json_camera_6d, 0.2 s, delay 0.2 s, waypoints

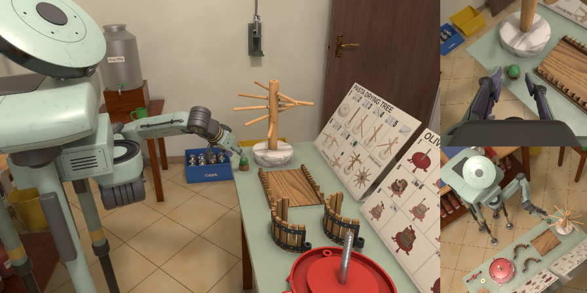R 60 22 1196, 51 42 75, 72 28 -64, 46. Base. Camera 648, -5 -89 -45
{"arm": {"position": [0.060, 0.022, 1.196], "rotation": [0.478, -0.864, 0.157, 0.715, 0.279, -0.641], "gripper": 0.046}, "base": [0.000, 0.000, 0.000]}

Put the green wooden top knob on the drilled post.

{"arm": {"position": [0.077, 0.036, 1.221], "rotation": [0.478, -0.864, 0.157, 0.715, 0.279, -0.641], "gripper": 0.046}, "base": [0.000, 0.000, 0.000]}
